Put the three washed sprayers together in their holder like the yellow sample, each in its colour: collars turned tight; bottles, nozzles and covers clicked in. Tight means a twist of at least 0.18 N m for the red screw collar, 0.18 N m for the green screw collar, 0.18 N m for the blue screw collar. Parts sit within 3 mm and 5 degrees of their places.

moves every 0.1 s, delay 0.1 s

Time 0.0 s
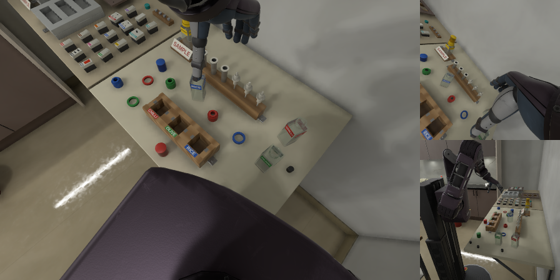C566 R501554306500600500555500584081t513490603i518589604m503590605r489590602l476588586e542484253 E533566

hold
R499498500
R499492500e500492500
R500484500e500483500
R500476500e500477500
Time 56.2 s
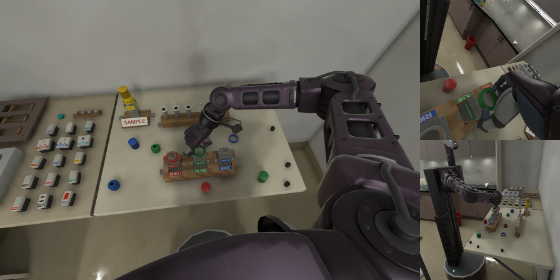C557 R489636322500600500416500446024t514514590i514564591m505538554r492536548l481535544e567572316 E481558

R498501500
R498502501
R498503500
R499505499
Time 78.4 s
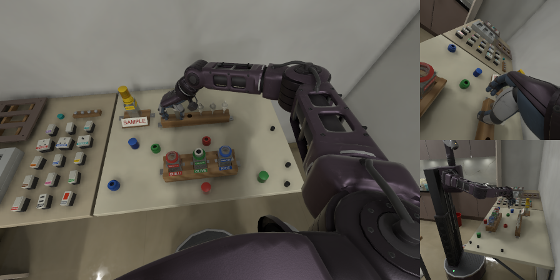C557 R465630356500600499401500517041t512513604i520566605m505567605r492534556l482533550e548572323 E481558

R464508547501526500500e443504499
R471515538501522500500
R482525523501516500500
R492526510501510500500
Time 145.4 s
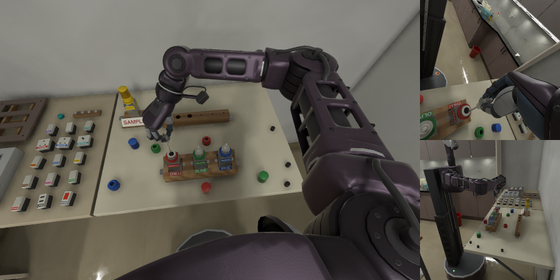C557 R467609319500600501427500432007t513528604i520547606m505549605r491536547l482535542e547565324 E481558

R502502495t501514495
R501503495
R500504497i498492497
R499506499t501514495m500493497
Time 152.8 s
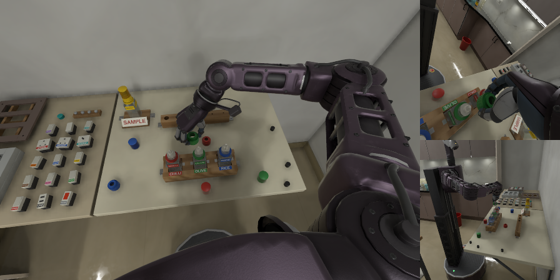C557 R487619322499600500414499448029t513517604i520558606m505559605r492535548l482535543e568567317 E481558

R501526498
R499513499
hold
hold
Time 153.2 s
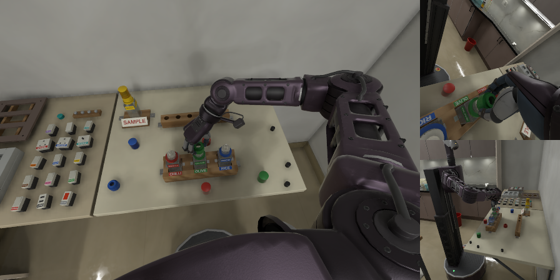C557 R490629321500600500416500445029t512517604i520558606m505559605r492535548l482535543e569572315 E481558

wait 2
R499501499
R499503498
R499504498
R499505499
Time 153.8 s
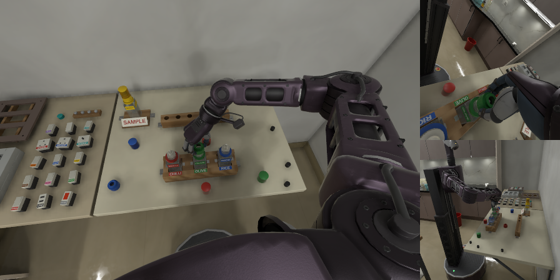C557 R490630321500600500416500445029t512517604i520558606m505559605r492535548l482535543e569572316 E481558

R499504499
R499504498
R499504498
R500505499
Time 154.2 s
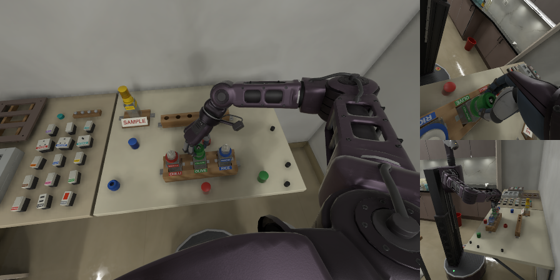C557 R489632321500600500416500445029t512517604i520558606m505559605r492535548l482535543e568573315 E481558

R500505499
R499504499
R499499499
hold
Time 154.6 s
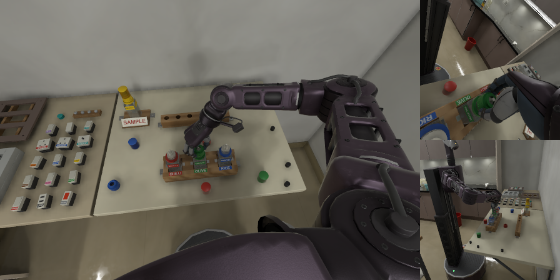C557 R489634321500600500416500445029t512517604i520558605m505559605r492535548l482535543e568574315 E481558

hold
hold
hold
hold
R499500499500515500500
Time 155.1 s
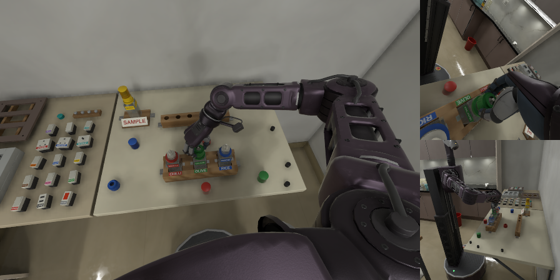C557 R489633321500600500416500445029t512517604i520557605m505559605r492535548l482535543e568574315 E481558

R500500499500531500500
R501500499500539500500
R500501499500539500500
R499501499500539500500
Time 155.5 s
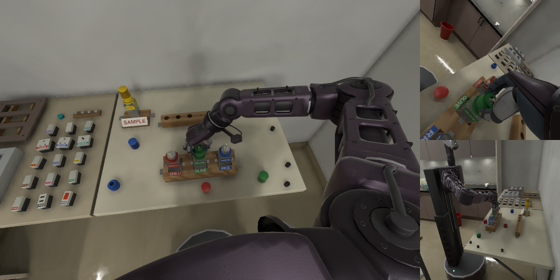C557 R490633321500600500402500482029t511518604i520557605m505560605r492535548l482535543e573573313 E481558

R499501498500540500500
R500501499500540500500
R500501499500541500500
R500501500500541500500t503517496m500490497r499501499
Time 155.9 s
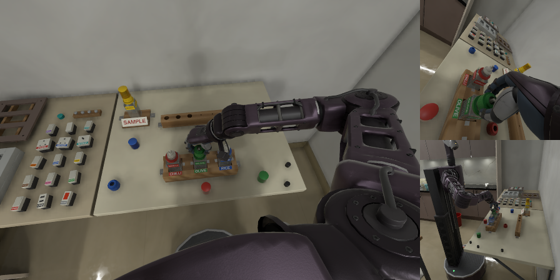C557 R490633321500600500407500536029t511518604i520557605m505560605r492535548l482535543e577577309 E481558

R500501500500540500500
R500501500500536499500
R499501499500531499500e481515504
R499501499500526499500e479495515
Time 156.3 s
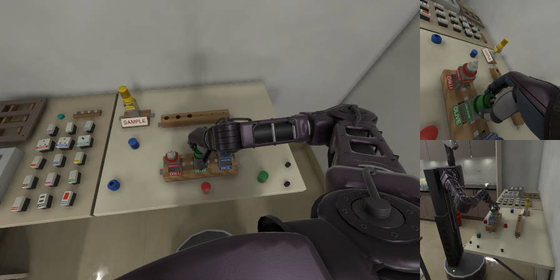C557 R490633321499600500437499578029t512517604i520557605m505559605r491536547l482535543e574586307 E481558

R499501499500516499500e486488515
hold
hold
Ri499492498m500491497
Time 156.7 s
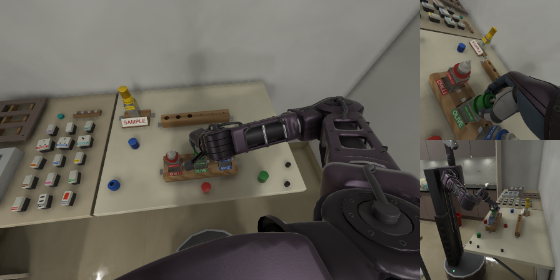C557 R490634321500600501453499588029t512517604i520557605m505559605r491536547l482535543e568584311 E481558

Rt501508499i500496499m500496499e500496502
R499500499499495499500t500499500i500501500m500501500e502489504
R499501500497476497500t500498500i500503500m500502500
R499500500495455496500t500496500i500504500m500504500
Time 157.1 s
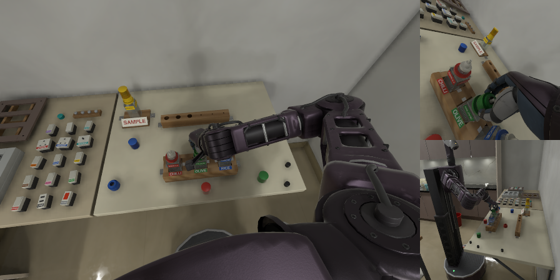C557 R489634321501600500448500585031t513516604i520559606m505560605r491536547l482535543e568583312 E481558

R499499500495443495500t500494500i500509500m500507500r500499502l500500501
R498497500496442495500t500494500i500509500r500499503l501498503
R497497501498443494500t500498500i500505500m500503500r501497504l500498505
R496497501499444494500r500499505l500499503
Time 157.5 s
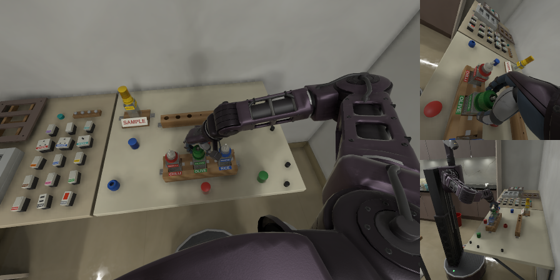C557 R490634321511599498404511527045t513510604i520568606m505567605r491535549l482534545e572571314 E481558

R497498500500444494500i500499500
R498498499501442494500t500501500r500501503l501500501
R499499498502440495500r500500502l501499502
R499499497502439498500r500500502e471500510
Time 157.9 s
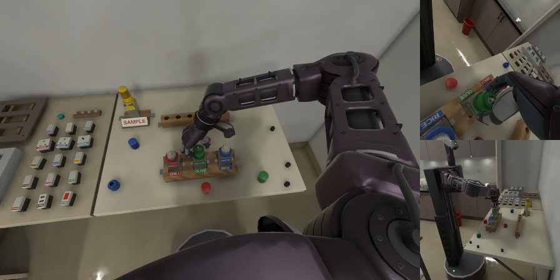C557 R490633321517598512420520443044t513511604i520567606m505567605r492534554l482533548e561564321 E481558

R500499497500439500500e471497509
R501499498500439500500l500500501e468492509
R501499498500438500500l500501501e464482509
R500500499500439500500e459472508
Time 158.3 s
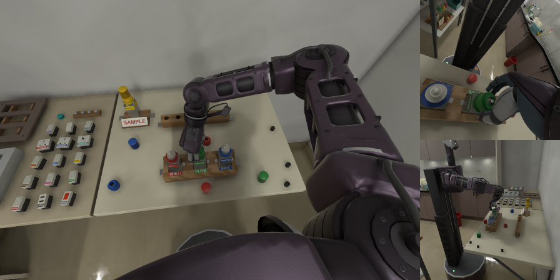C557 R490633321502598520490520403044t513511604i520567606m505567605r492534555l482532550e548560324 E481558

R500499499500440500500
R501499500501441500500
R502500500501440500500
R502500500500439500500
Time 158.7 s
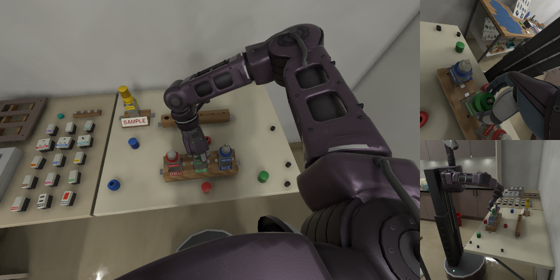C557 R490633321488598517557521420044t513511604i520567606m505567605r492534555l482533550e539555326 E481558

R500500500500440500500e461457496
R499499500500441500500e465456495
R499498501501457499500
R500500499500479500500
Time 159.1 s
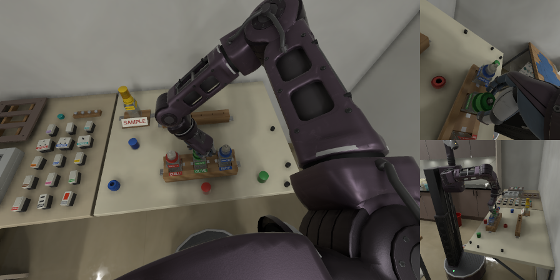C557 R490633321480598502598520493044t513511604i520567606m505567605r492534555l482533550e526544325 E481558

R501500500
hold
hold
R497499499t500505500i500495500m500495500
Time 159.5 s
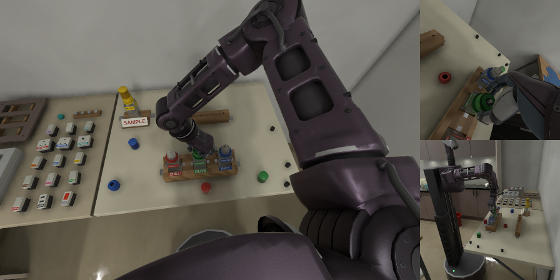C557 R490633321479598500598521498044t513511604i520567606m505567605r492534555l482533550e525544325 E481558

R497499499500501500500
R498500499500502500500t500505500i500495500m500495500
Rt500504500i500494500m500495500
R499500499500504500500t500504500i500494500m501495500
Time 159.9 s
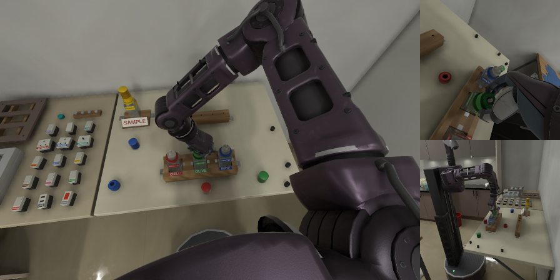C557 R490633321479598501598521496034t513516605i520562606m505562605r492534555l482533550e525544325 E481558

R499499498500510500500t500501500i500499500m501500500
R499499498500529500500t500506499i499498499m500499499r500500499l500500499e504504501
R498500498500549500500t501512498i499496499m500496499r500500497l500500498
R498500497500560500500t502514497i499493498m499493498l501500498e513508502
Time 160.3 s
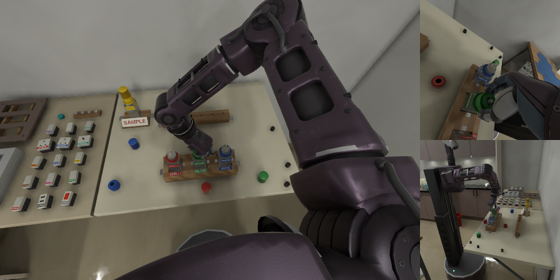C557 R489633321480598506593521470033t512516605i520561606m505562605r492534555l482533550e526545325 E481558

R498500497500563500500l501500498
R498500498500562500500t502514497i499491498m500492498r500500498l501500498e521503501
R497500498500562500500r500500498e527506501
R497499499500562500500r500500498l500500498
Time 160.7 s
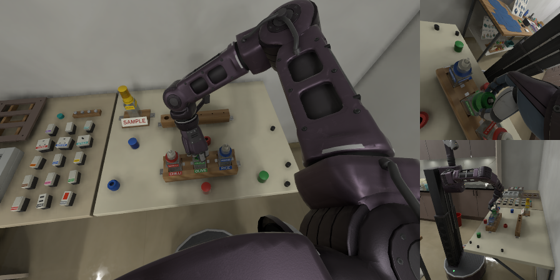C557 R489633321492598519537521409030t512518604i520560605m505561605r492534552l483533547e533547326 E481558

R497500499500563500500t503513497r500500498l500500498e536513499
R498500500500563500500
R499500500500562500500t503514497r500500498l500501498e535504495
R499500500500562500500e531502494
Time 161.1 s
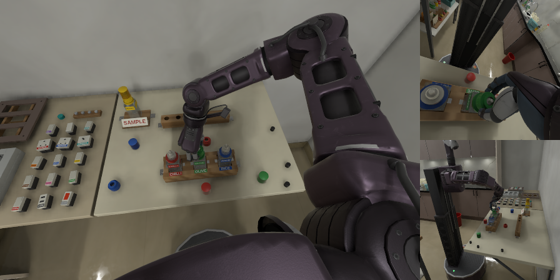C557 R489634322512598517445521419030t513517604i521560605m505561605r492534550l482533545e549551325 E481558

R498499500500560500500
R498499501500554500500r500501499l500501499e515490496
R498499500500549500500
R499500500499546500500
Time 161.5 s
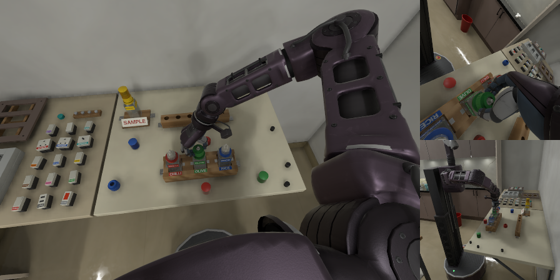C557 R489634322521598505405521479030t513517604i520560605m505560605r492535548l482535543e556549323 E481558

R500500500499548500500
R500499500500549500500t501514497r500501499
R500499501501552500500
R500500501501558500500
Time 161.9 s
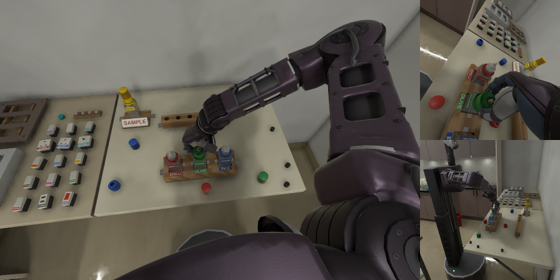C557 R489634321520598492409521534030t513517604i520560605m505560605r492535547l482535543e560552322 E481558

R500500501500562500500e494525501
R500500500500563500500e481512506
R500499499500563500500e463493510
R501499499500563499500e452477512
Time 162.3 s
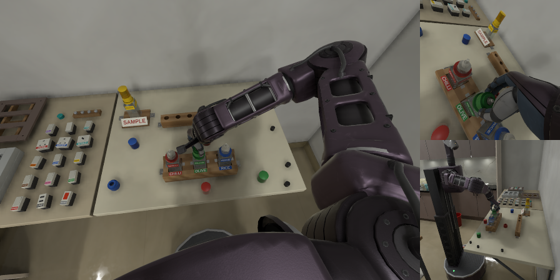C557 R489633322504598479475521594030t512517604i520560605m505560605r492536547l482535543e554559323 E481558

R501500499500564499500
R501500498500563499500
R502499498500551499500e448459500
R501499499500527499500
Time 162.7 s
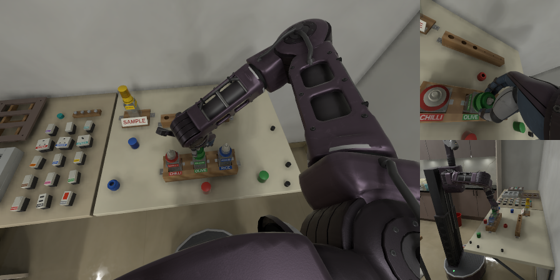C557 R489633321488598483552521583030t512517604i520560605m505561605r492536547l482535543e535549326 E481558

Rt503514497i499493499
hold
hold
hold
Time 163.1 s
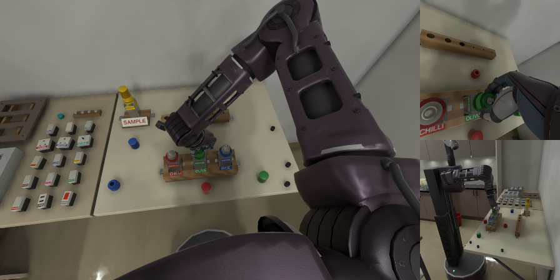C557 R490634322487598484558521579030t513517604i521560606m505560605r492536547l482535543e532545325 E481558

hold
hold
R498499499
hold
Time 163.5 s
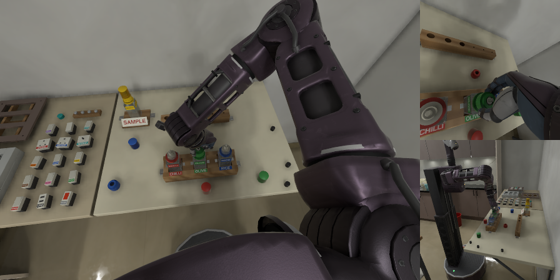C557 R489634322488598483558521579030t513517604i521560606m505560605r492536547l482535543e532545325 E481558

hold
hold
Rt501507499i499496499m500496499
R499499498500496500500t500499500i500499500m500499500
R499499499500477500500t500498500i500502500m500502500e504492499
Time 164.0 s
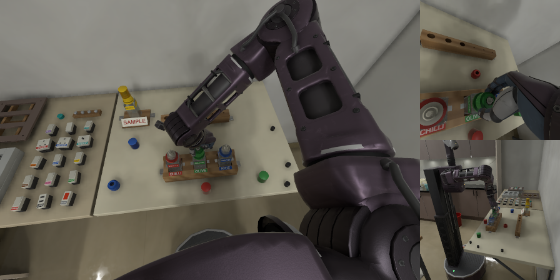C557 R489634322488598483558521579031t513517605i521560606m505561605r492536547l482535543e532545325 E481558

R498499499500456500500t500496500i500504500m500505500
R498499499500444500500t500495500i500508500m500507500r500500501l500500501e525497499
R498500498500442500500t499496500i500506500r500498503l500499503e543513500
R498500498500442500500t499498500i499503500r500499505e552523498
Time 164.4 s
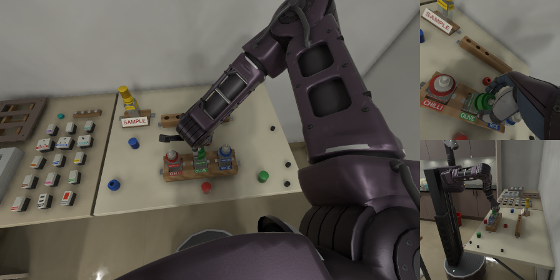C557 R489633322499598479503521598042t513512605i521566606m505566605r492535548l482535544e537542325 E481558

R498499499500442500500r500499503l501498504e551527494
R498499499500441500500l500500503e543519492
R498500498500441501500m500499500r500500502e531510492
R498500498500441501500l500500501
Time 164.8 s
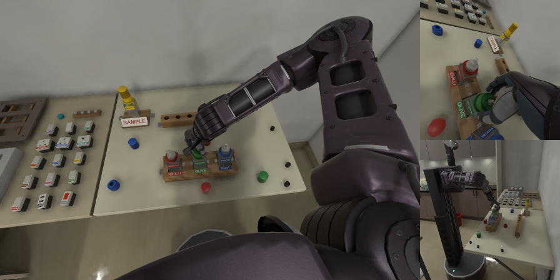C557 R488633321515598485431522569044t513511605i520568606m505568605r492534552l482533548e555551323 E481558

R498500497500442501500l500500501e495478500
R498499498500449501500r500500502
R498499499501456501500e485482502
R498499500501459500500r500500502l501499501e499506501
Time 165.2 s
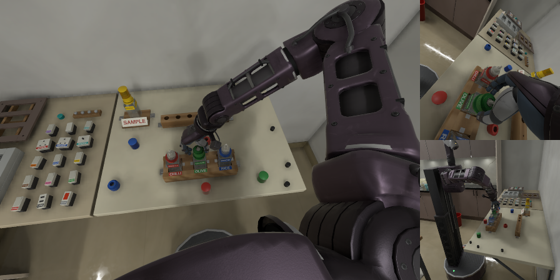C557 R488634321521598499402521503044t513511605i520568606m505567605r492534554l482534549e555545323 E481558

R499499498501456500500e511530500
R501500497500451500500
R502500497500447500500
R500499497500444500500
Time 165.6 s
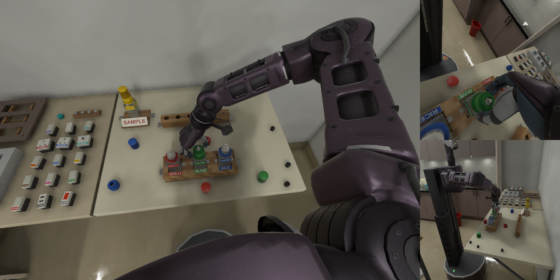C557 R488633321516598513424521439044t513511605i520568606m505567605r492534555l482533550e554553323 E481558

R500499497500441500500e476511505
R501500498500441500500
R501500499500440500500e470497505
R501500499500441500500e467491504
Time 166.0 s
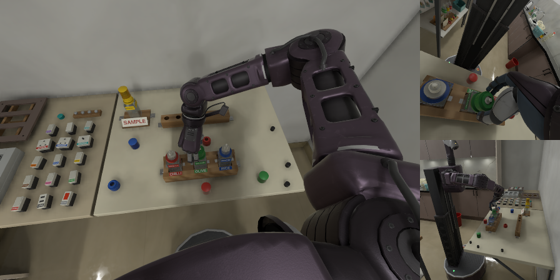C557 R489633321501598520493520402044t513511605i520568606m505567605r492534555l482533550e545556325 E481558

R501499499501441500500e466483502
R501499499500442500500e466479500
R501500500500441500500e470482499
R500499501500441500500e472480497
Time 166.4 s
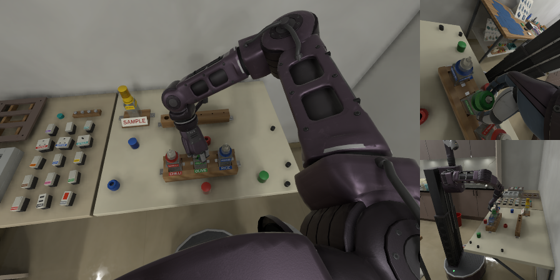C557 R489633321487598516559521422044t513511605i520568606m505567605r492534555l482533550e534550326 E481558

R500499501501442500500
R500500500501442500500e485487497
R500500499500458500500
R500499499500480499500
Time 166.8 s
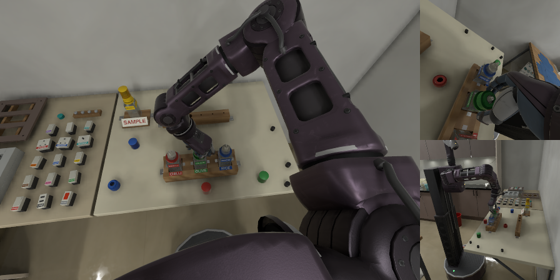C557 R489634321479598503597521488044t513511605i520568606m505567605r492534555l482533550e526545325 E481558

hold
hold
R499500499
hold
hold
R500500499
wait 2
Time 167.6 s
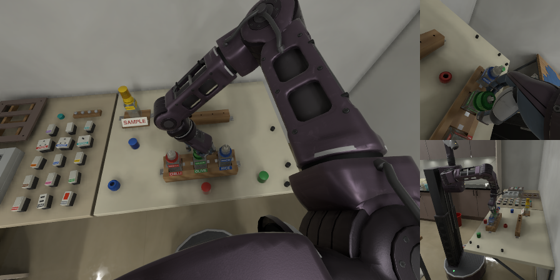C557 R489634322480598501598520497044t513511605i520568606m505567605r492534555l482533550e525544325 E481558

R499500499
hold
Rt500503500i500497500m500497500
Rt500505500i500495500m500495500
R501500498500501500500t500505500i500495500m500495500
Rt500505500i500494500m500495500
R500500499500501500500t500504500i500494500m500495500
